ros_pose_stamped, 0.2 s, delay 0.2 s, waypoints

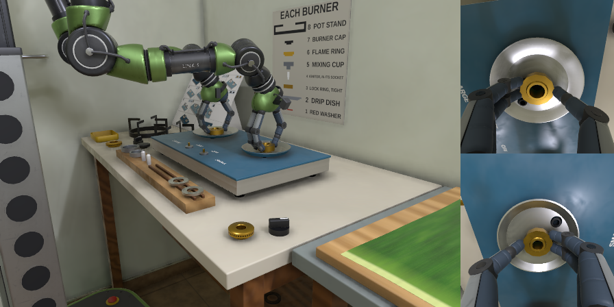R 421 -397 904, -1 1 -100, -99 13 2, 38, tips 0 -28 145, 12 26 147, -12 27 146. L 471 -130 904, 0 1 -100, 93 -38 0, 46, tips 0 33 145, 12 -30 147, -12 -31 147. Base. Camera -264 -991 1131, 65 71 -27, 73 -69 -3
right_pose: {position: {x: 0.4213, y: -0.3966, z: 0.9037}, orientation: {x: 0.661, y: -0.750, z: -0.008, w: 0.003}}
right_gripper: {position: 0.0380}
right_thumb: {thumb_x: 0.0000, thumb_y: -0.0283, thumb_z: 0.1449}
right_index: {index_x: 0.0115, index_y: 0.0265, index_z: 0.1466}
right_middle: {middle_x: -0.0115, middle_y: 0.0272, middle_z: 0.1463}
left_pose: {position: {x: 0.4709, y: -0.1295, z: 0.9044}, orientation: {x: -0.830, y: -0.558, z: -0.002, w: 0.004}}
left_gripper: {position: 0.0464}
left_thumb: {thumb_x: 0.0000, thumb_y: 0.0329, thumb_z: 0.1451}
left_index: {index_x: 0.0115, index_y: -0.0301, index_z: 0.1467}
left_middle: {middle_x: -0.0115, middle_y: -0.0312, middle_z: 0.1466}
base: {forward: 0.0000, left: 0.0000, turn_left: 0.000}

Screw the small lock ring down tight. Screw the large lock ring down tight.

right_pose: {position: {x: 0.4224, y: -0.3965, z: 0.9047}, orientation: {x: 0.587, y: -0.810, z: -0.001, w: 0.000}}
right_gripper: {position: 0.0234}
right_thumb: {thumb_x: 0.0000, thumb_y: -0.0153, thumb_z: 0.1418}
right_index: {index_x: 0.0115, index_y: 0.0165, index_z: 0.1441}
right_middle: {middle_x: -0.0115, middle_y: 0.0175, middle_z: 0.1436}
left_pose: {position: {x: 0.4714, y: -0.1298, z: 0.9058}, orientation: {x: -0.880, y: -0.476, z: -0.004, w: -0.004}}
left_gripper: {position: 0.0318}
left_thumb: {thumb_x: 0.0000, thumb_y: 0.0198, thumb_z: 0.1426}
left_index: {index_x: 0.0115, index_y: -0.0206, index_z: 0.1447}
left_middle: {middle_x: -0.0115, middle_y: -0.0205, middle_z: 0.1446}
base: {forward: -0.0002, left: 0.0002, turn_left: 0.000}
